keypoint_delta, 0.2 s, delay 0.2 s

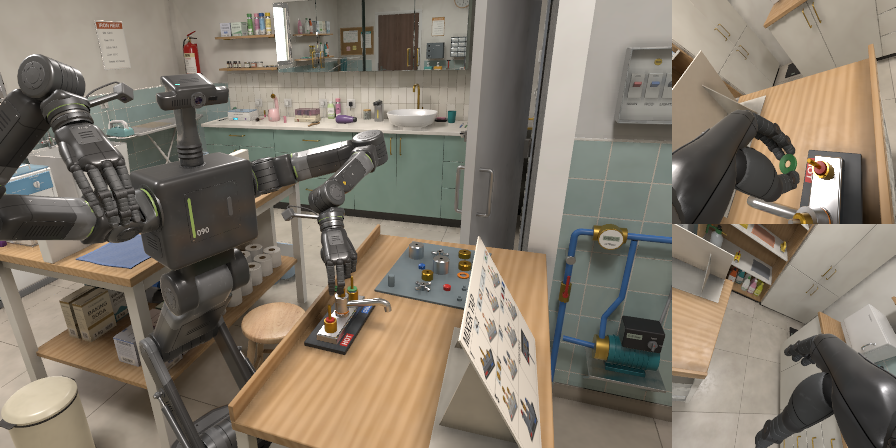R -367 238 698, 0 100 0, 72 0 -69, 96, tips 15 -12 123, 21 106 124, 4 106 125, -13 107 122, -28 104 102. L -26 551 966, 1 100 -5, -22 5 97, 20, tips 15 -28 125, 24 -62 126, 6 -64 125, -10 -43 56, -22 -42 51. Base. Camera 703, -1 37 93, 100 4 0

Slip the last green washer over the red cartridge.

R500500500500500500500500500 L484511491503499485496500513t501490498i499505499m500504499r500500500l501501501 B500500500
